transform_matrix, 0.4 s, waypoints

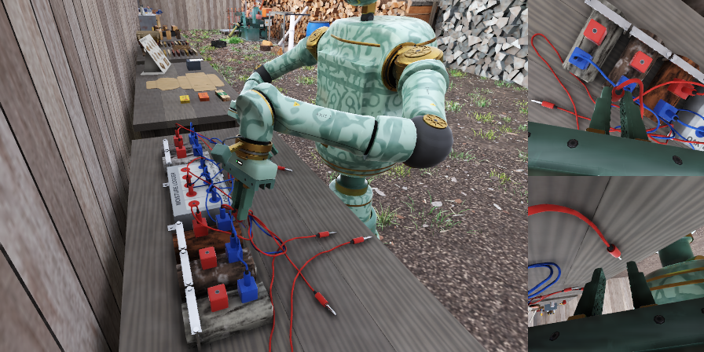R 294 -123 57, -43 62 -65, -82 -57 0, 28. L 553 368 201, 25 10 -96, 32 -95 -1, 12. Base. Camera 671 848 578, -29 -81 -51, -94 33 0
right matrix: 0.371 -0.822 -0.431 0.294 -0.538 -0.569 0.622 -0.123 -0.757 0.001 -0.654 0.057; gripper: 0.028
left matrix: 0.912 0.322 0.255 0.553 0.306 -0.947 0.101 0.368 0.274 -0.014 -0.962 0.201; gripper: 0.012
base: 0.000 0.000 0.000

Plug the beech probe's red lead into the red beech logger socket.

right matrix: 0.371 -0.822 -0.432 0.294 -0.538 -0.569 0.621 -0.123 -0.757 0.001 -0.654 0.057
left matrix: 0.778 0.224 0.586 0.606 0.166 -0.974 0.152 0.440 0.605 -0.020 -0.796 0.171; gripper: 0.000
base: 0.000 0.000 -0.001
